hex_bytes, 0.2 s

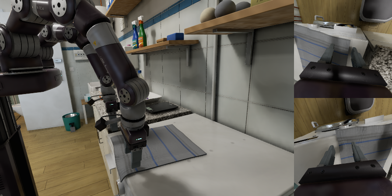R -66 294 438, -12 97 20, -39 -23 89, 54. L -175 298 680, 8 96 -26, -32 27 91, 54. Camera 357, -2 24 97, 100 6 0

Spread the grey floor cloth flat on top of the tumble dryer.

6A48F579986C7E07FD31C7F87E87587CE7F49A450B
